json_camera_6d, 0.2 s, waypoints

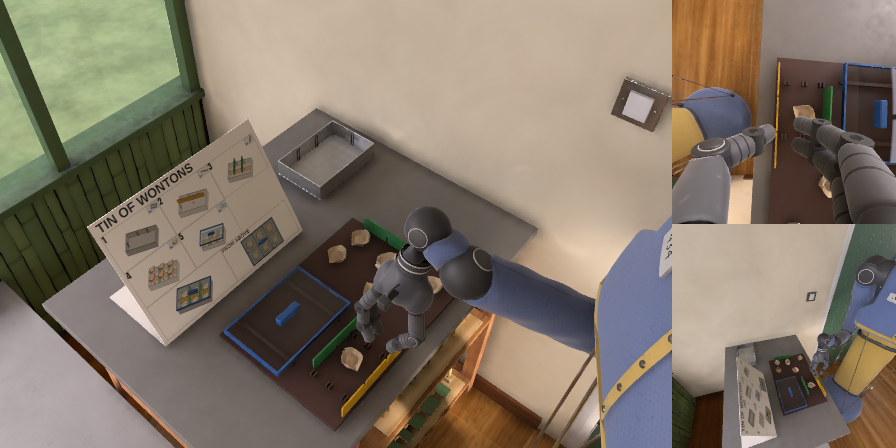R 90 211 1215, -23 77 60, -75 -53 39, 22, tips 0 -23 176, 15 22 178, -15 22 178. Base. Camera 1171, 0 -67 -74
{"arm": {"position": [0.090, 0.211, 1.215], "rotation": [-0.618, 0.360, -0.699, -0.753, -0.528, 0.393], "gripper": 0.022, "thumb": [0.000, -0.023, 0.176], "index": [0.015, 0.022, 0.178], "middle": [-0.015, 0.022, 0.178]}, "base": [0.000, 0.000, 0.000]}

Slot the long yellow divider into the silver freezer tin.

{"arm": {"position": [0.089, 0.228, 1.224], "rotation": [-0.618, 0.360, -0.699, -0.753, -0.528, 0.393], "gripper": 0.022, "thumb": [0.000, -0.023, 0.176], "index": [0.015, 0.022, 0.178], "middle": [-0.015, 0.022, 0.178]}, "base": [0.000, 0.000, 0.000]}
